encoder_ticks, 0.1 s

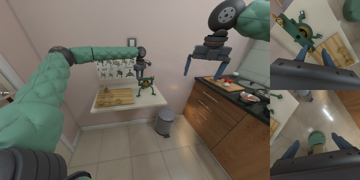R joints 112 39 -84 115 114 -100 79, 616 -80 362, 0 0 -100, 0 -100 0, 110. L joints 108 48 -105 94 101 -87 -65, 839 299 183, 1 0 -100, -94 34 -1, 48. Torso joints 564. Camera 145 38 533, 76 34 -55, 41 -91 0
3322,2493,1093,3361,3343,909,2951,110,3273,2595,855,3119,3196,1058,1306,48,564

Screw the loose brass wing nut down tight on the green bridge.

3322,2493,1093,3361,3343,909,2951,110,3277,2609,856,3150,3196,1057,1366,48,564
